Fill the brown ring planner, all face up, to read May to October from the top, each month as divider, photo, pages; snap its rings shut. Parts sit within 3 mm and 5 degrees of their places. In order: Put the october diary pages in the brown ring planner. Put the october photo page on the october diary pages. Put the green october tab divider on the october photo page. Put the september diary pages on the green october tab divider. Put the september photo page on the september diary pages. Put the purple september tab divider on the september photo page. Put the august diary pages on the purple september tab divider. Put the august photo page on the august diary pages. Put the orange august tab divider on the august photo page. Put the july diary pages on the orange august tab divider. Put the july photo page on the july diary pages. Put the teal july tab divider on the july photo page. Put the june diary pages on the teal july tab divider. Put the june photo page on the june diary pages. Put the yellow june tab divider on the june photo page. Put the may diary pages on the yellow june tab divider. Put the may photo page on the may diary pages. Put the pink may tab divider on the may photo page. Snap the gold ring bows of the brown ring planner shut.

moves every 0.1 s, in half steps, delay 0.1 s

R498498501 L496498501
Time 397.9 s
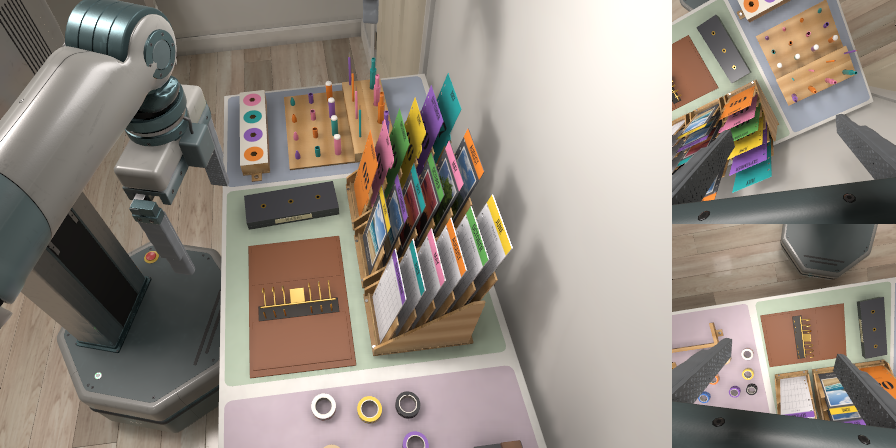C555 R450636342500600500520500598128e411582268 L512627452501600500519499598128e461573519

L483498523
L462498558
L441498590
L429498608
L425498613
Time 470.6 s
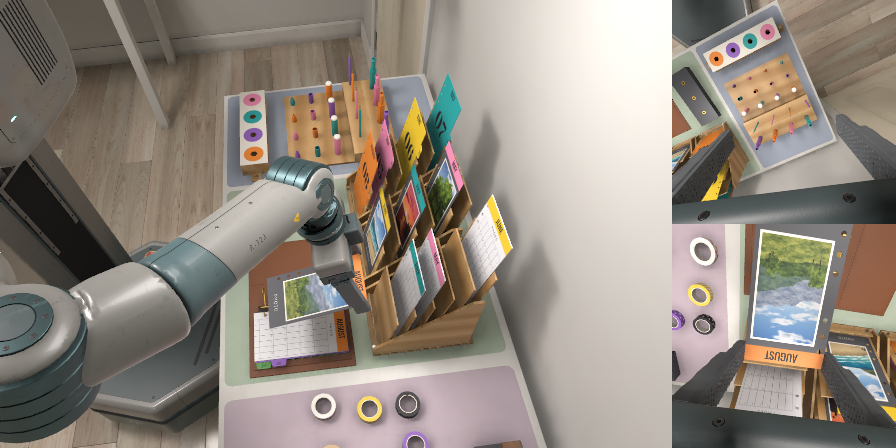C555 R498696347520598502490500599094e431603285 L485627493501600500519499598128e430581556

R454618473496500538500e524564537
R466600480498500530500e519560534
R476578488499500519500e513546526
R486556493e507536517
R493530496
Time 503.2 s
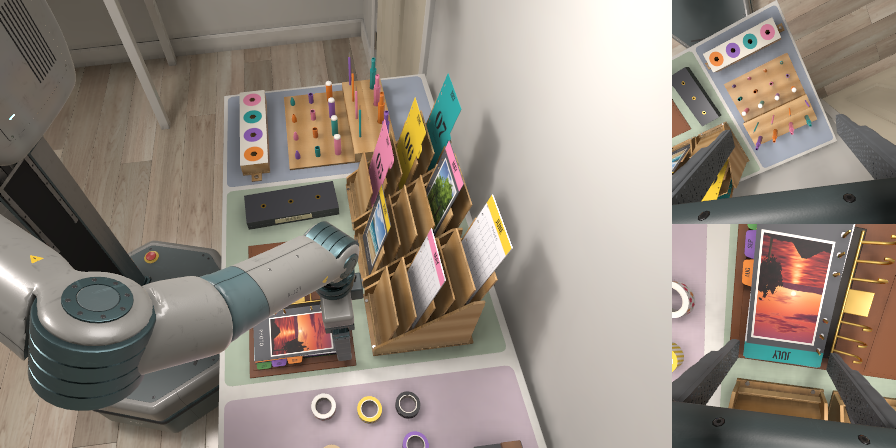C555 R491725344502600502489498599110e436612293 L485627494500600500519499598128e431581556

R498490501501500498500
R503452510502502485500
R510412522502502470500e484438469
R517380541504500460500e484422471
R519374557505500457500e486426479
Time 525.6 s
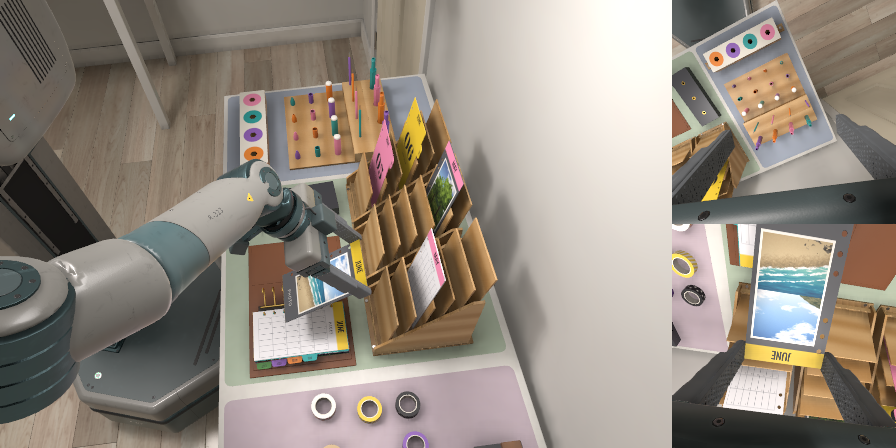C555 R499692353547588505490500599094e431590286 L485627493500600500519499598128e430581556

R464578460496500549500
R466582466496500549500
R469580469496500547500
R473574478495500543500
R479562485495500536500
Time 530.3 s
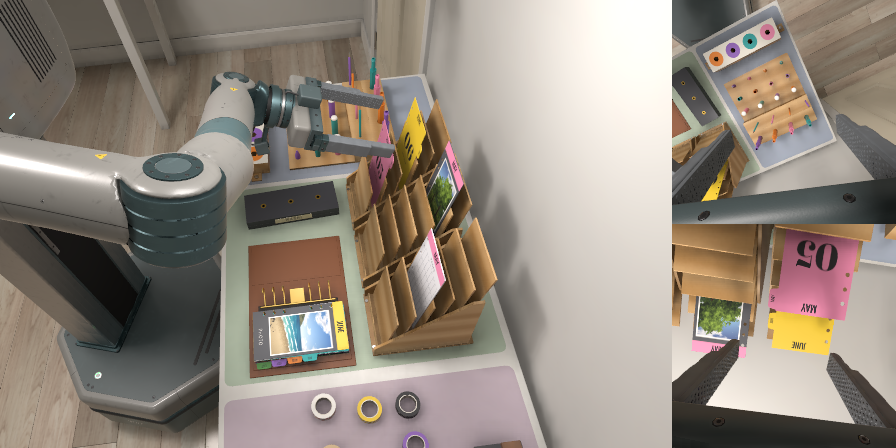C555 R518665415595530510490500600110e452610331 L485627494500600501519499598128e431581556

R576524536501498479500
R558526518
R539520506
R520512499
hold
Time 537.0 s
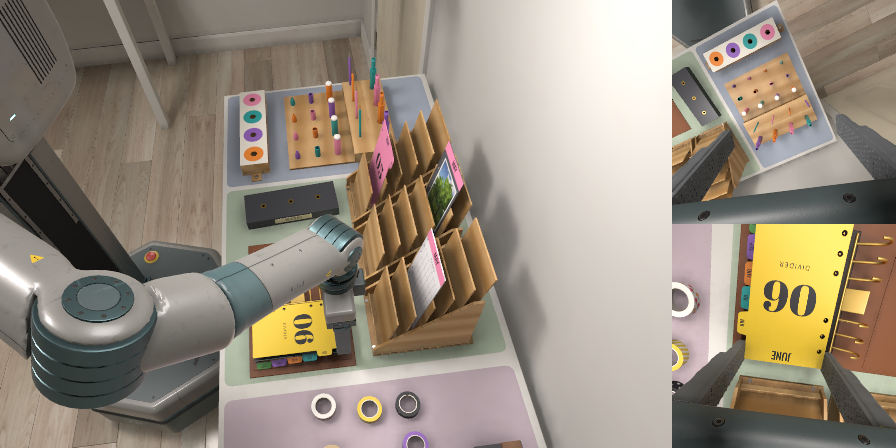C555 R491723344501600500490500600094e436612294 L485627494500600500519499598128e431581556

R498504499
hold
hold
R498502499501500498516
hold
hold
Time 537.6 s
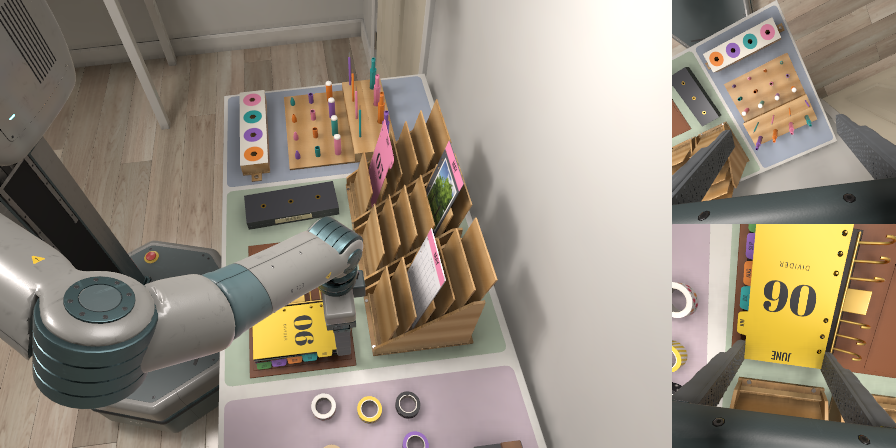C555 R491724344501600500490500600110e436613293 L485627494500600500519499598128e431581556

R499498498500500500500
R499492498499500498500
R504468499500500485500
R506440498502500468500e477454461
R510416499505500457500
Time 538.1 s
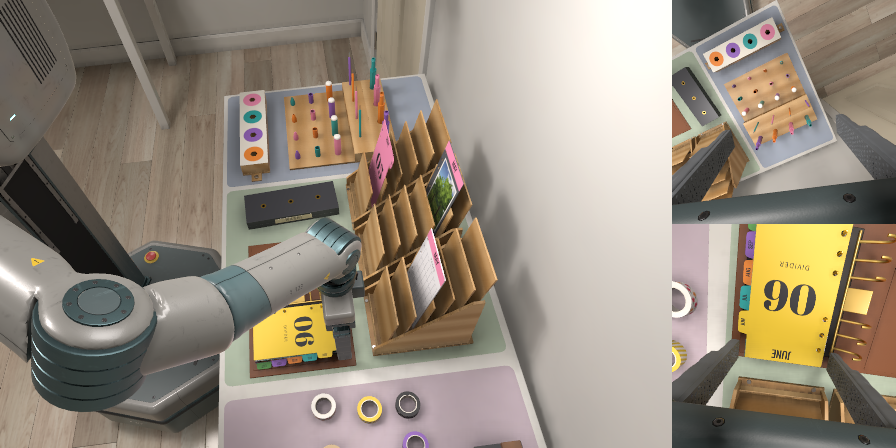C555 R492722343505600500490500600110e435609291 L485627494500600500519500598128e431581556

R509406502506500453500
R509404502506500451500
R511404503506500451500
R514404505506498451500
R516402504508498450500e452490451
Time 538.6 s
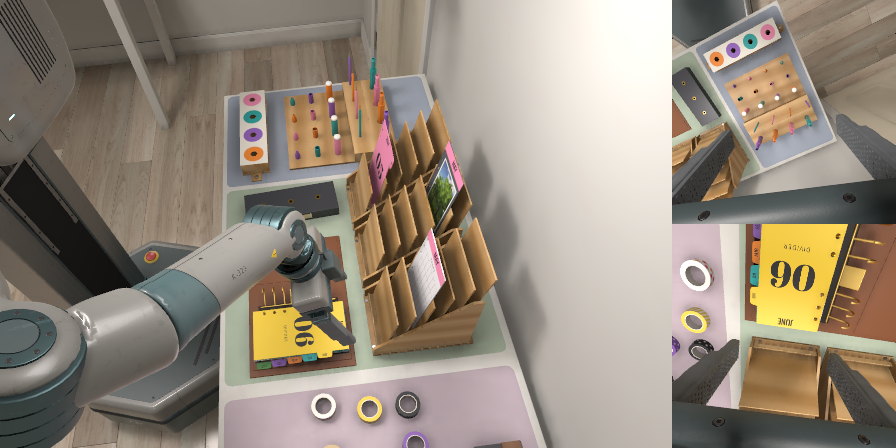C555 R494703344538592503490500600110e424601278 L485627493500600500519500598128e430581556

R518400506508498450500e455500456
R520400505508500450500e459506461
R529400507506500451500
R537404507506500451500
R552414509506500451500
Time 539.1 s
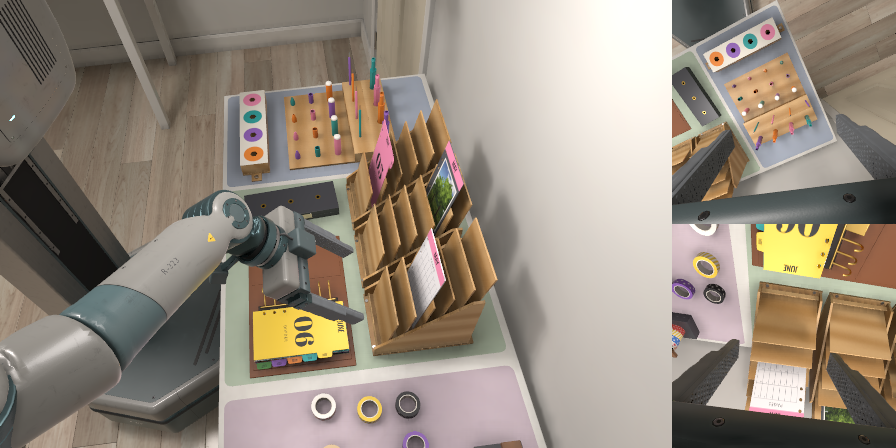C555 R499683345568573507490500599110e416602270 L485627493501600500519499598128e431582556

R563426510506500451500
R578446512505500449500e504558507
R586468512505500449500e511576518
R590490511505500449500e515590527
R586504510506500451500e513604532
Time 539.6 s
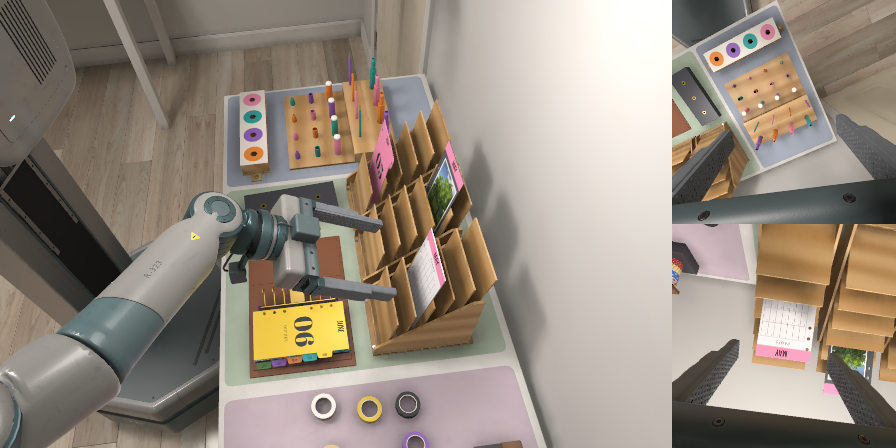C555 R514670348589545509489500599110e416614271 L485627493501600500519499598128e431581556

R577514509505500457500e511600534
R566520507503500466500e511584534
R553522506503500479500e515558533
R540522504e516538529
R523516502e513518519
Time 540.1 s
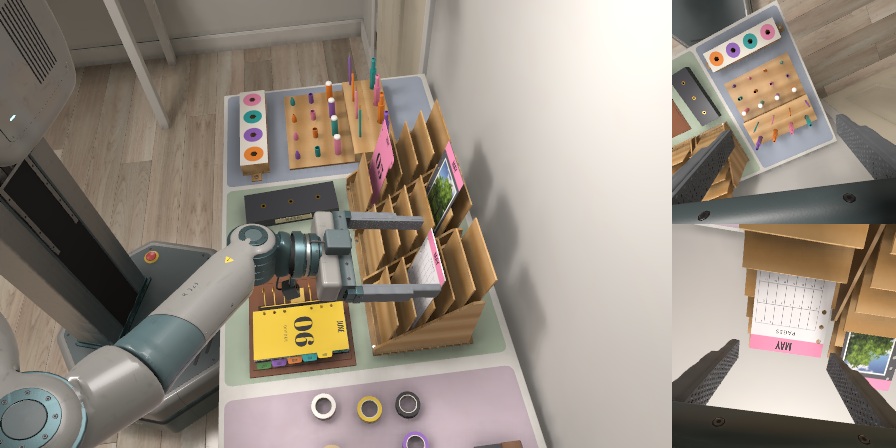C555 R529673349597522511489500599110e419630277 L485627493501600500519499598128e431581556

R510508499499500498500
hold
hold
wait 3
R498498501
hold
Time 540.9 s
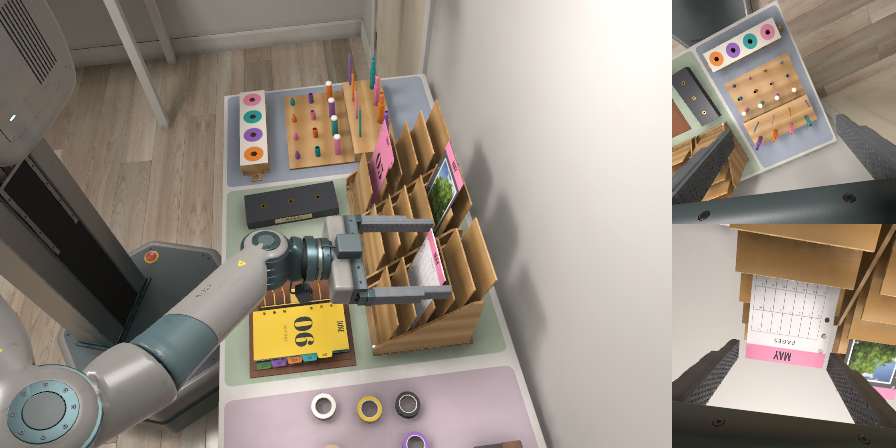C555 R532675350597521511489500599110e419631278 L485627493500600500519499598128e431581556

hold
hold
R498498499500500500482
hold
hold
hold
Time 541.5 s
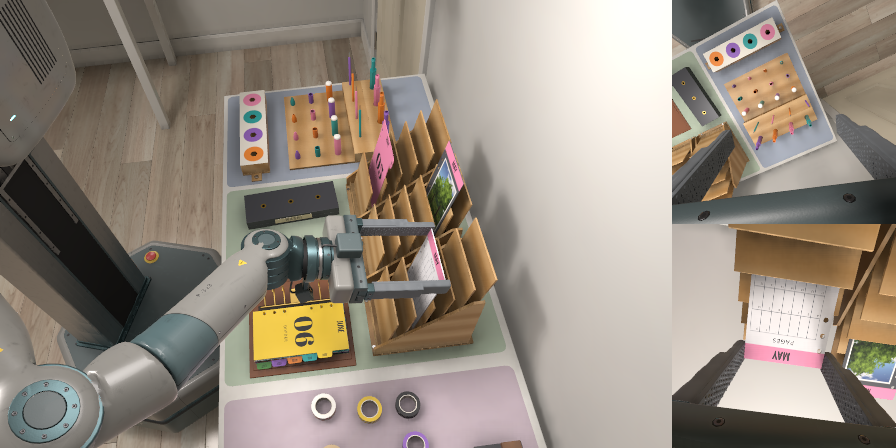C555 R532675350597521511489500599094e419631278 L485627493500600500519499598128e431581556

R498490499
R504452499
R510406499500500500497e513440493
R515370500e516414490
R513362503501500502500e516400490
R494392500498500515500
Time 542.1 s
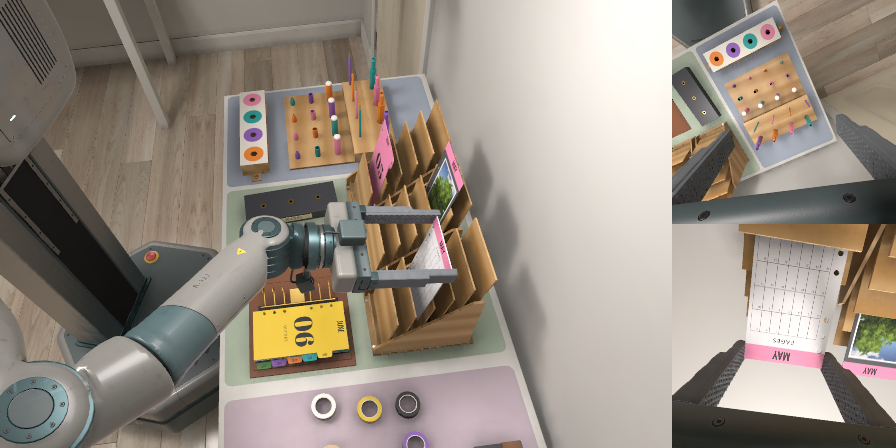C555 R534661350597521510489500599094e421619276 L485627493500600500519499598128e431581556

R472434495496500530500
R446492490495500543500
R432536487496500547500
R426568487496500549500e495442495 Le505502497
R429582488496500549500e501450502
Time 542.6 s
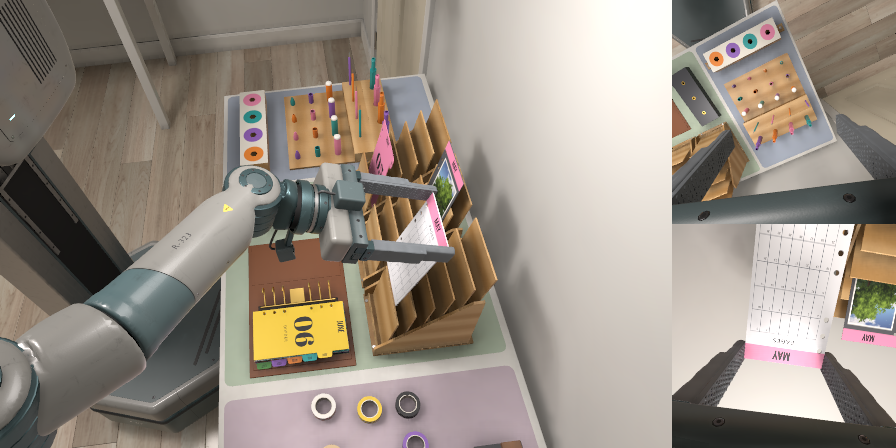C555 R526654349590543510489500599094e420601274 L485627494500600500519499598128e431581556

R431588489494500549500
R433590489494500549500
R435590490494500549500
R437590490494500549500e520474522
R440590491494500549500e526476528
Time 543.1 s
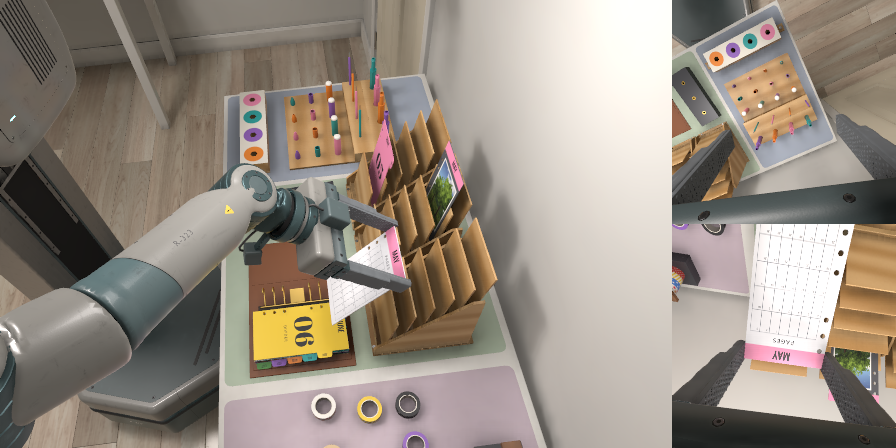C555 R513672347570571508490500599094e422594275 L485627493500600500519499598128e431582556

R440592491494500549500e529482532
R442594491494500549500e532494535
R444592490494500549500e535504538
R446592492494500549500e538512542
R448594491494500549500e541524547
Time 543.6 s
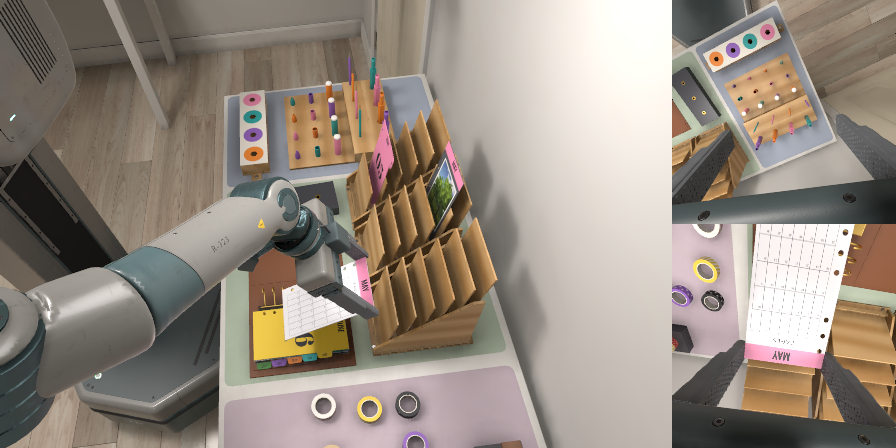C555 R501692345541591504490500599094e428593282 L485627494500600500519499598128e431581556

R453594494494500549500
R457592493496502547500
R465582495497502542500
R472572495497500536500
R481556499498500525500
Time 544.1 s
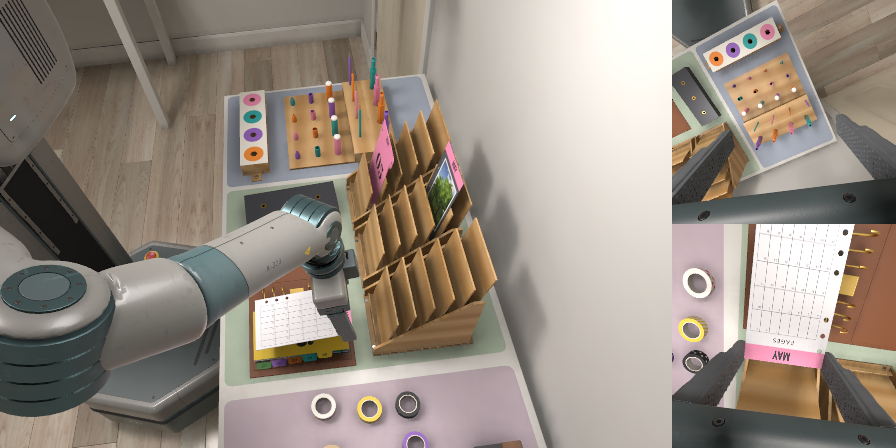C555 R493711344509600501490500600094e435602291 L485627494501600500519499598128e431582556

R487544499498500515500
R494526500
R496512499
hold
hold
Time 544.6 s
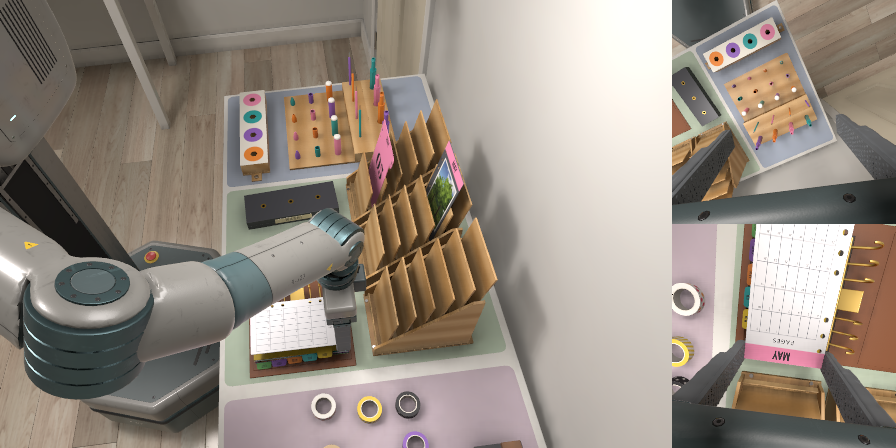C555 R491719344500600500490500600094e437606294 L485627494501600500519499598128e431582556

hold
R499506498
R499512498502500499500e504506507
R499520498e505510509
R498520499e505512509
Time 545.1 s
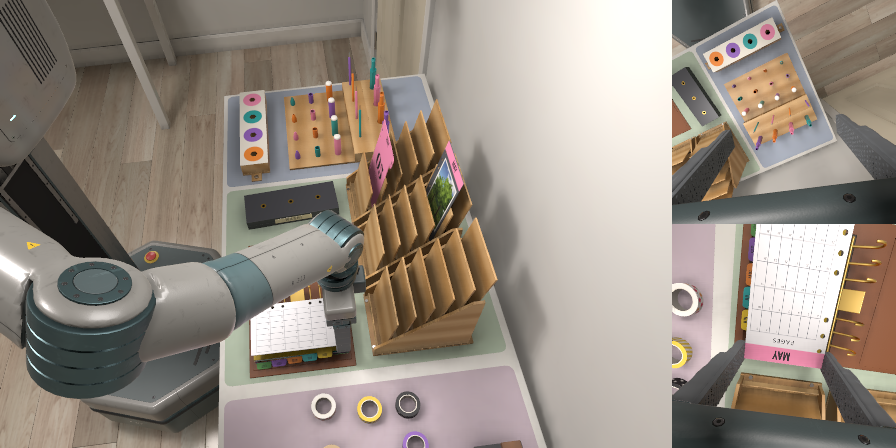C555 R491720344500600500490500600094e438607295 L485627493500600500519499598128e431581556

R498518499e502516506
R498514499
R498508499
hold
hold
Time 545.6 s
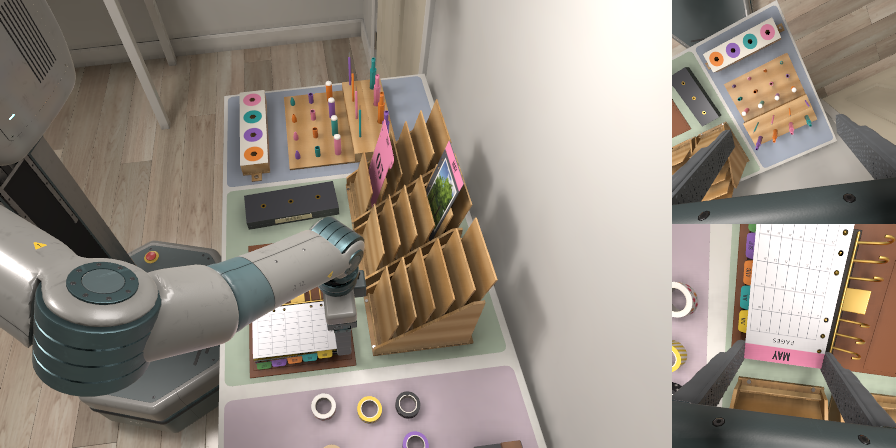C555 R491723344500600500490500600094e438609295 L485627494501600500519499598128e431581556

hold
R498502499502500499516
hold
hold
hold
R498494501499500498500
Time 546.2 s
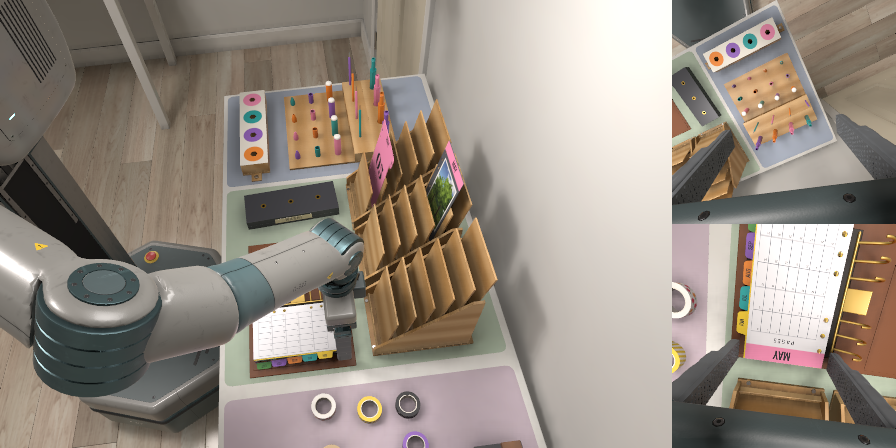C555 R491724343500600501490499600110e438609295 L485627493500600500519499598128e431581556

R501466504500500485500
R508428508502500470500
R515396517505500457500
R517382526506500453500
R520382536506500451500e472438466
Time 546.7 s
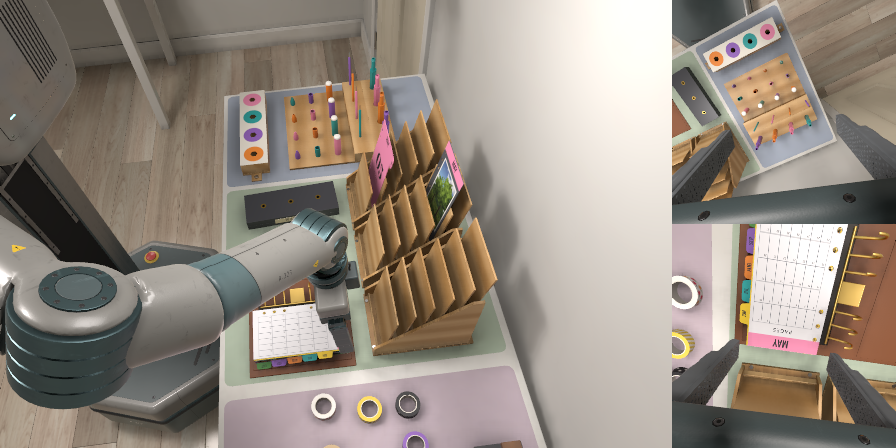C555 R493712345517599502490500600110e433599288 L485627494500600500519500598128e431581556

R522384544506500451500
R527386549506500451500
R529386554506500451500
R534388557507500448500
R537392561507500448500e502500501
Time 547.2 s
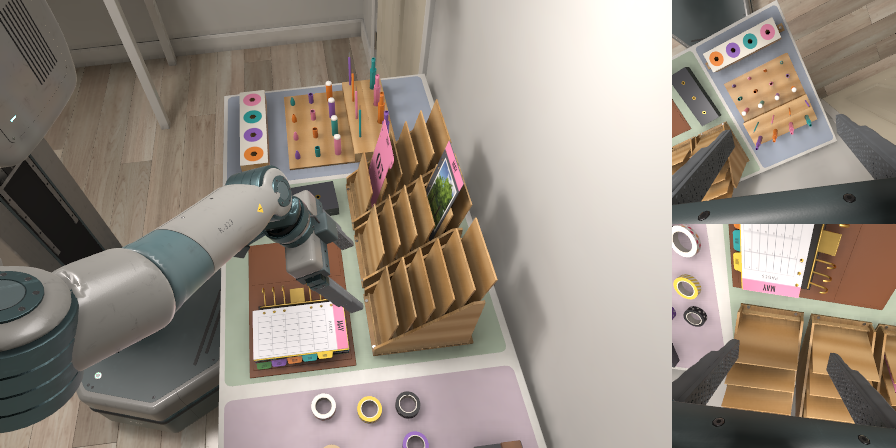C555 R499689355550587505490500600110e429593284 L485627494500600500519500598128e431582556

R544396565507500448500
R550400570505500449500
R559408573505500449500
R565414574505500449500e534534543
R577426573505500449500e539540552 Le503498497
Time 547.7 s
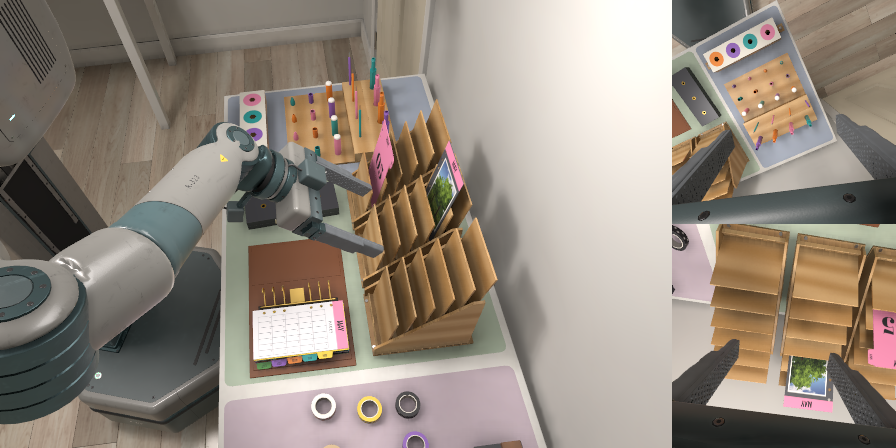C555 R509668369577563508490500599110e434596289 L485627494500600500519499598128e431582556

R586440568505500449500e540552558 Le503496497
R595460562505500449500e539566562
R601484554505500449500e532586560
R596504543505498457500e529584561
R587516531504498468500
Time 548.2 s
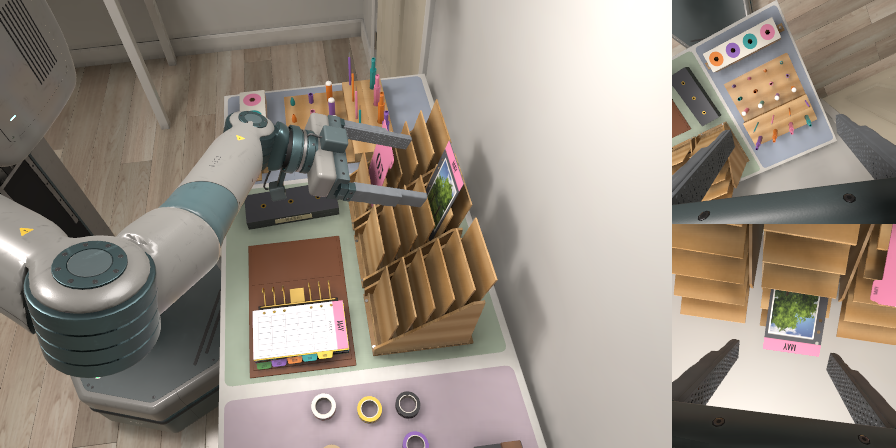C555 R529659383594532510490500599110e441609302 L485627494501600500519499598128e431581556

R569524517503498481500
R552522507501500489500
R532516502
hold
hold
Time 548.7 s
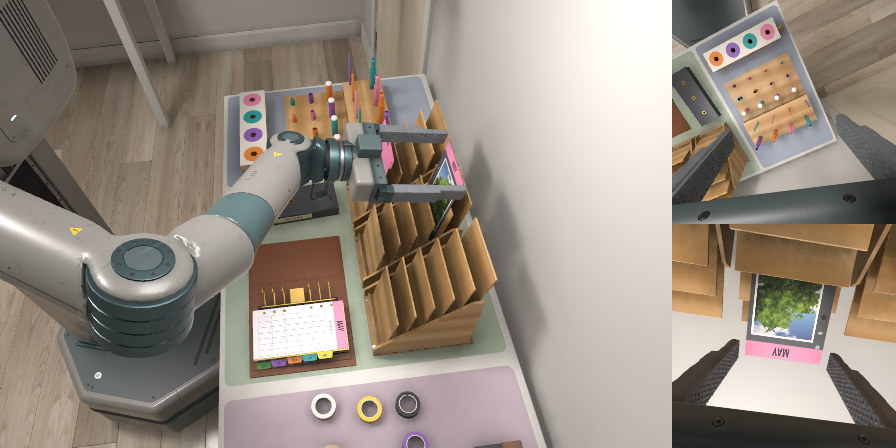C555 R541663386597520511489500599110e443617307 L485627493501600500519499598128e431581556

hold
hold
R497498497500500500482
hold
hold
hold
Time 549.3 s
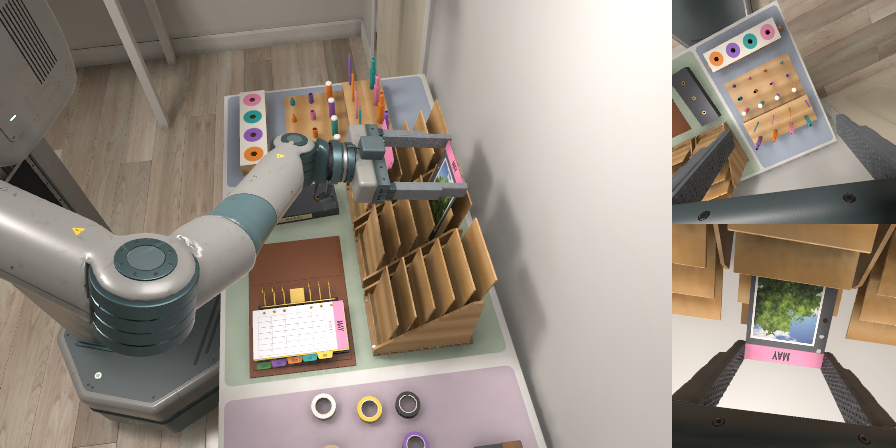C555 R542663386597521510489500599094e443617307 L485627494500600500519499598128e431581556

R499480498e502486501
R506438500500500500497e507454502
R511394501e508422500
R515364500e505406497 Le505502497
R506372492500500506500e499400488 Le505502497
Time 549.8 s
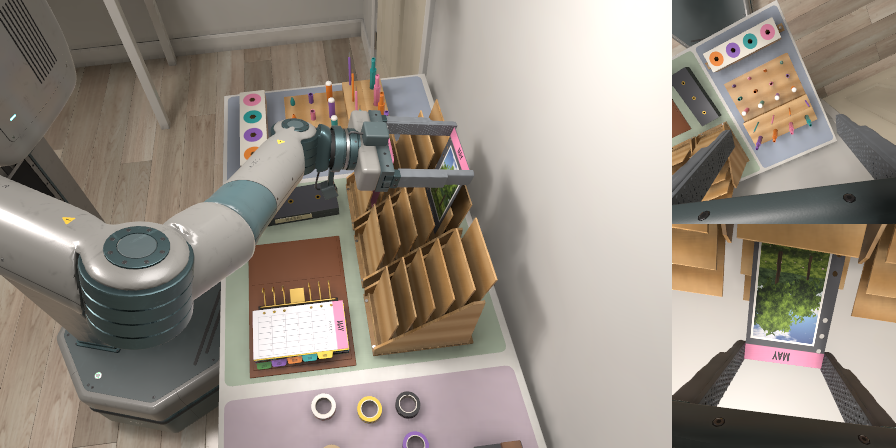C555 R544650387597520510489500599094e444607307 L485627493500600500519499598128e431581556

R482408472497500521500e487400474
R456460450497500534500e474406457
R433516435495500545500e465424445
R421558430496500547500e463444446
R417582431494500549500
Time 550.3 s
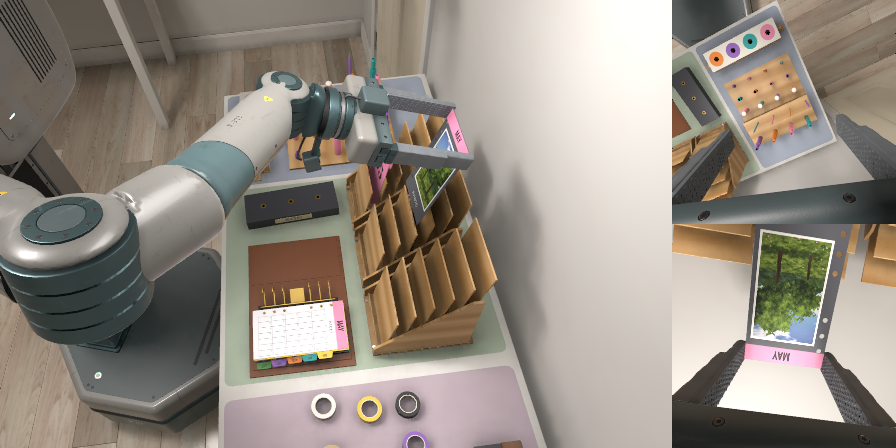C555 R536643377590542510490500599094e439589298 L485627493500600500519499598128e431581556

R420592432494500549500
R421598436494500549500e475478467
R423600438494500549500e478480473
R422602440494500549500e482482478
R422604440495500551500
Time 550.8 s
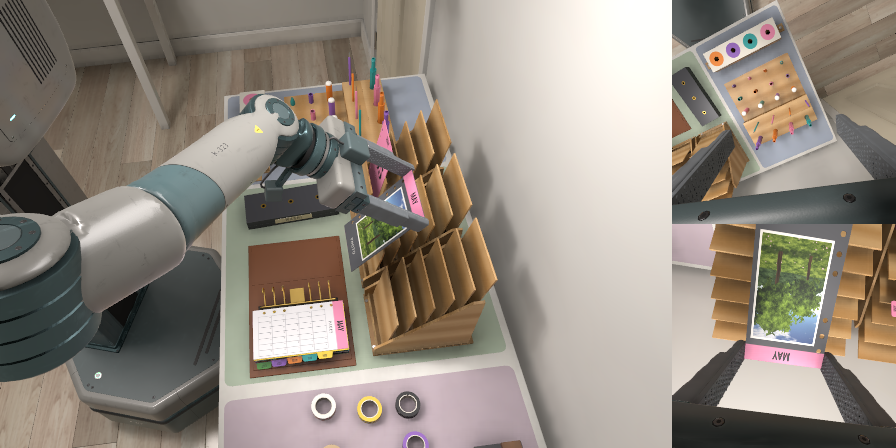C555 R520663364571570508489500599094e433584290 L485627494500600500519500598128e431581556

R424604441495500551500
R427606445494500549500
R428606447494500549500e505516503
R428608449494502549500e511522510
R433608451494502549500e513530511
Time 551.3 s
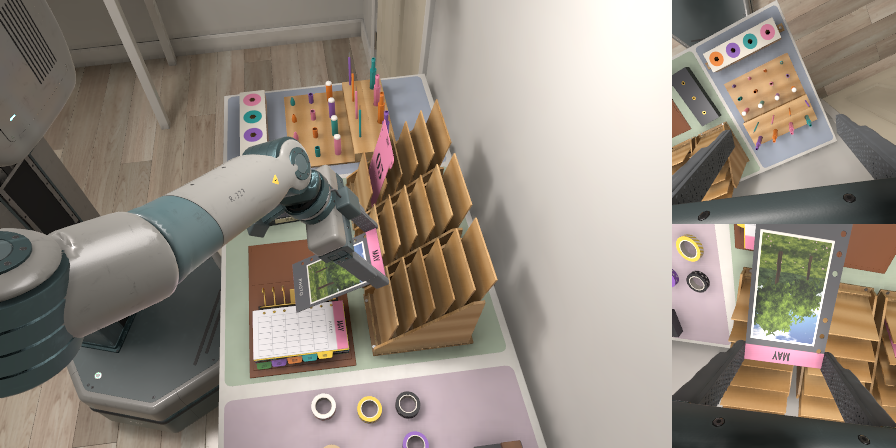C555 R505686353542591504490500599094e432586288 L485627493500600500519499598128e431581556

R436612455494500549500e519542518
R439614458494500549500
R445612465496500547500
R455600473497500542500
R468584482496500532500
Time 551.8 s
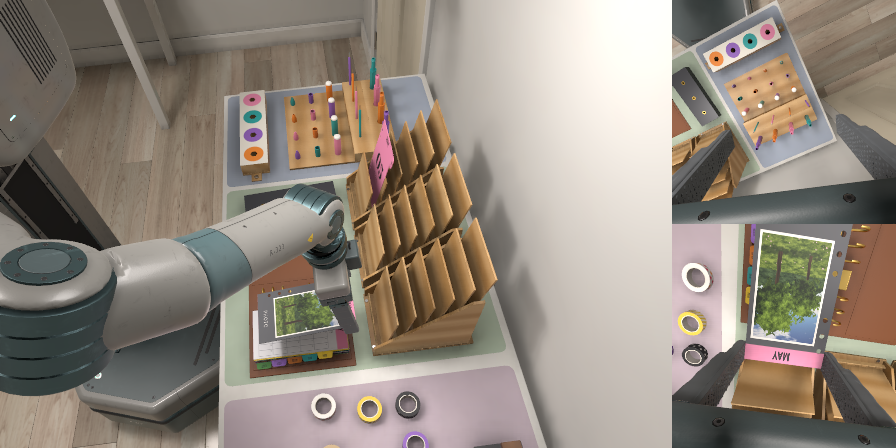C555 R493709345509600501490500599094e436597292 L485627494501600500519499598128e431581556

R478564489497500519500
R488544493498500509500
R493524498
hold
hold
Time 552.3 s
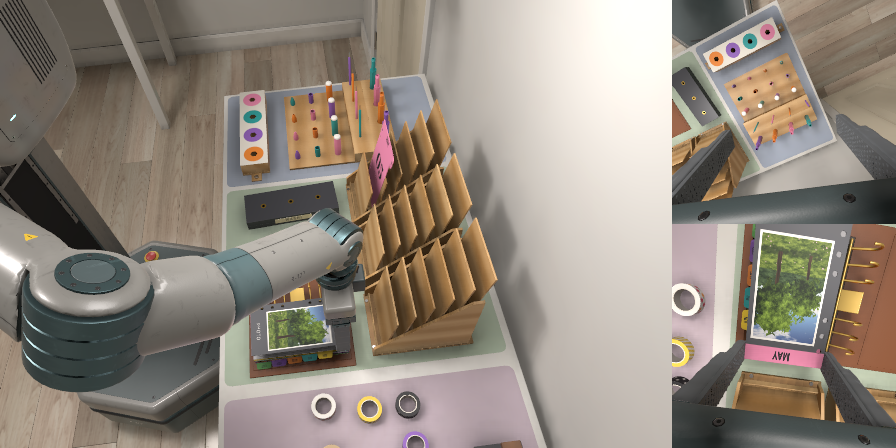C555 R491719344500600500490500599094e438604295 L485627494501600500519499598128e431581556

hold
R499504498
R499510498502502499500
R498516499e504510507
R498520499
R498518499
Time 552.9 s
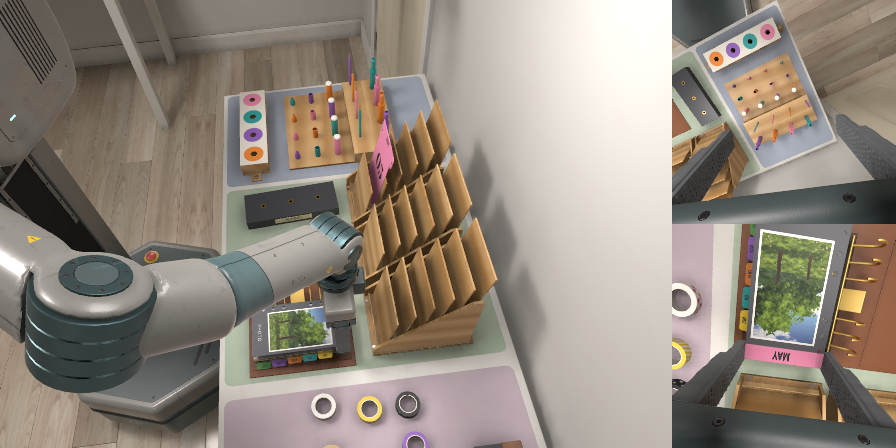C555 R491721344501600501491499600094e438605296 L485627493500600500519499598128e431581556

R497514497
hold
R498502499
hold
R498502499
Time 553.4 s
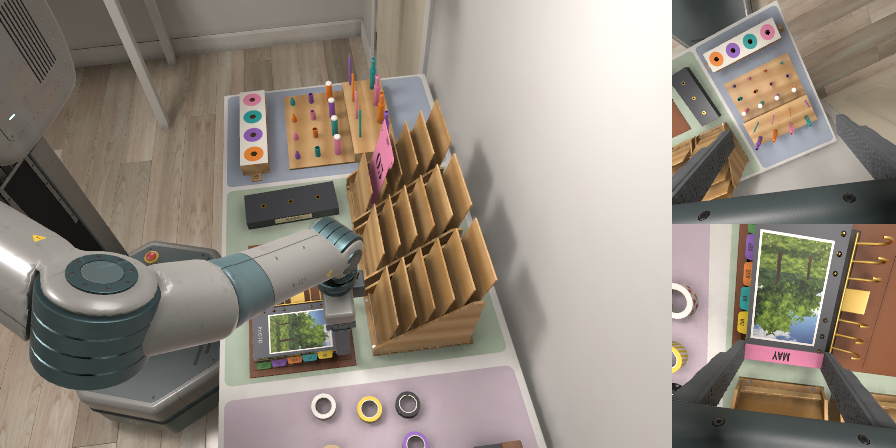C555 R491723344500600501491499600094e438607296 L485627494501600500519499598128e431581556

hold
hold
R498502499498500501527
hold
hold
R498498499499500498500
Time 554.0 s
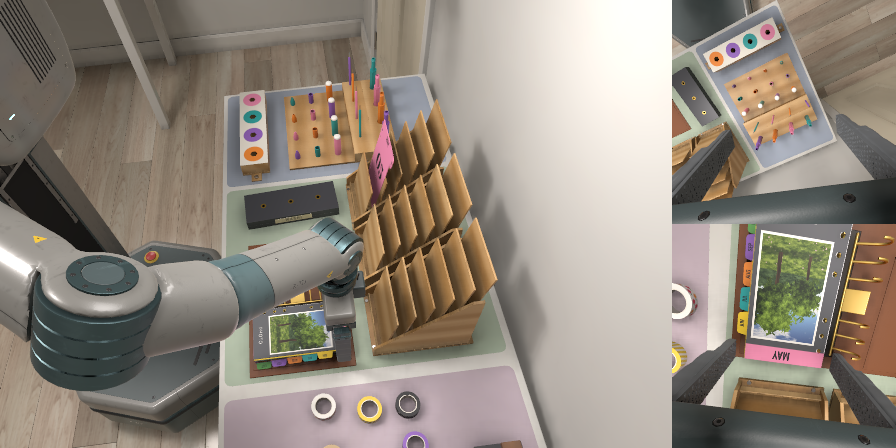C555 R491723344500600501491499600121e439607296 L485627493500600500519499598128e431581556

R499476504501500489500
R501438512504500474500e475472459
R503404528504500462500e467456445
R500388548504500453500
R499390566506500451500
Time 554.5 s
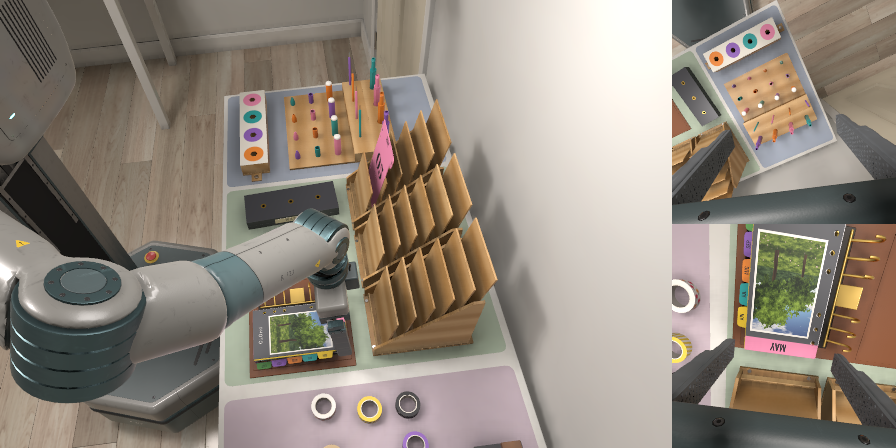C555 R492714346514599502491500600121e434600289 L485627493500600500519499598128e431581556

R497396582505500449500
R497406592508500450500
R499412598507498448500
R500418601508498450500e521516532
R502424607505500449500e533524547 Le503500497
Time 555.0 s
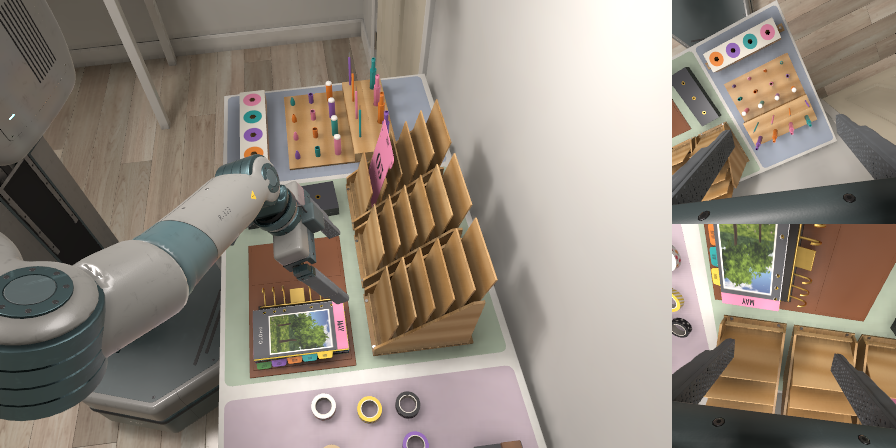C555 R491693364548587505490500599121e434598289 L485627494500600500519500598128e431581556

R505428611505500449500e544534565 Le503498497
R508432616507500448500e548544578
R512442617507500448500e551550592
R517450620507500448500e551560606
R529458618505500449500e548564618
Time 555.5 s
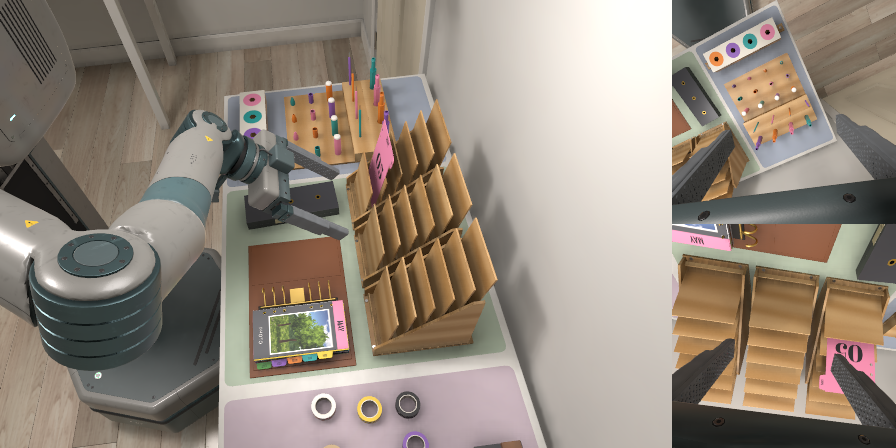C555 R493680387576565508490500599121e444606306 L485627494500600500519499598128e431581556

R540470618505500449500e542566619
R554484610505500449500e531572618
R567498598505500449500e521576610
R575512579505500455500e512568592
R577524556503498466500e504558569
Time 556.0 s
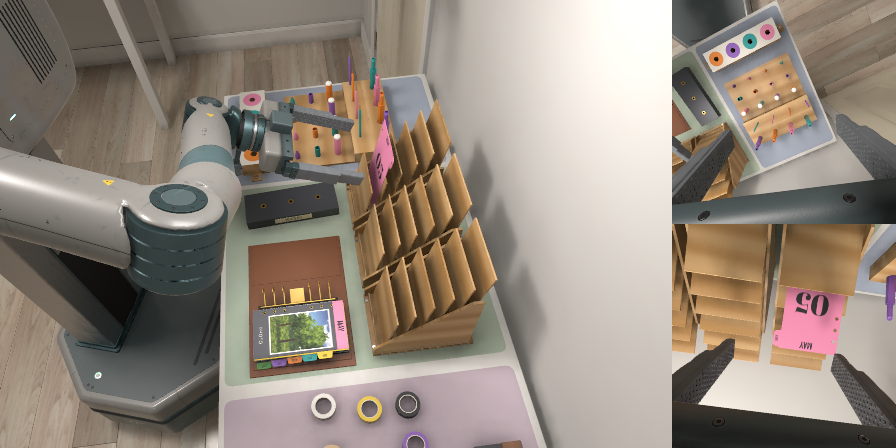C555 R504676411594533509490500600121e450620329 L485627494500600500519499598128e431581556

R569528533502498477500e500542548
R556528516
R536520505
R518512499
hold
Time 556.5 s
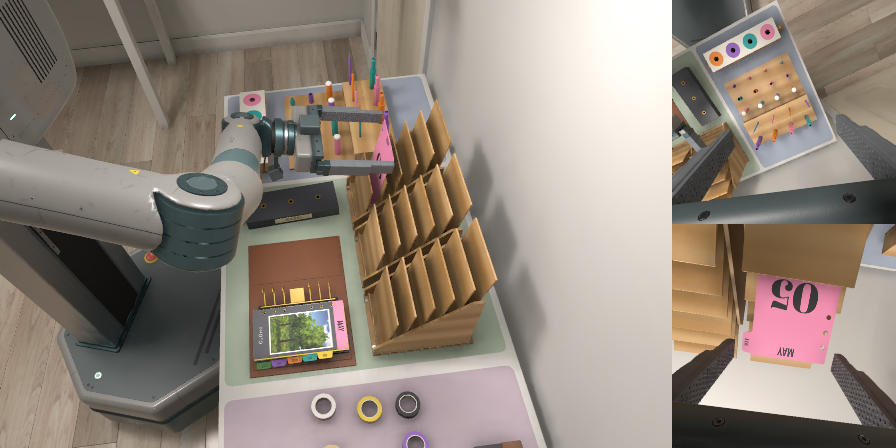C555 R517681417597520510489500599121e450626336 L485627493501600500519499598128e431581556

R499500498
hold
hold
R498498499500500500482
hold
hold
